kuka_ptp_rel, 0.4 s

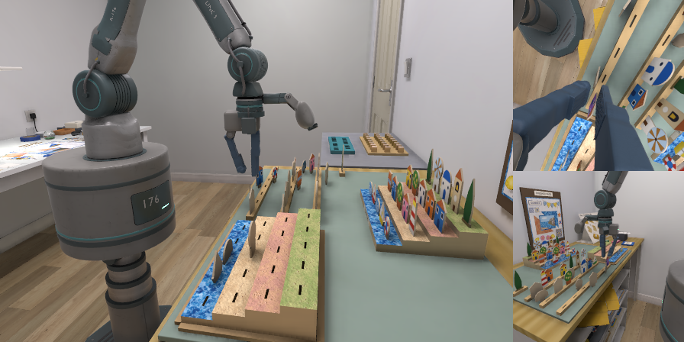R joints -7 23 125 -1 31 73, 457 50 106, 0 0 -100, 91 40 0, 14. Torso joints 170. Base. Camera 822 -616 335, -45 85 -29, 89 46 -3

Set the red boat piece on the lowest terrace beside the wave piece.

PTP_REL {A1 -0.54, A2 1.25, A3 0.71, A4 0.03, A5 -1.98, A6 0.51}
